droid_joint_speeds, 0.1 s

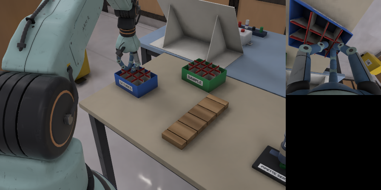R joints -34 63 61 1 49 -53, 525 394 72, 0 8 -100, 7 99 8, 11, tips 0 -24 146, 8 3 147, -7 3 147. Torso joints 308. Camera -101 -343 644, 55 59 -60, 70 -72 -6

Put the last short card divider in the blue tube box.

[-0.02, -0.03, -0.03, -0.01, 0.05, 0.03, 0.93, 0.000, 0.000, 0.000, 0.000, 0.000, 0.000, 0.000, 0.000, 0.000, 0.000]
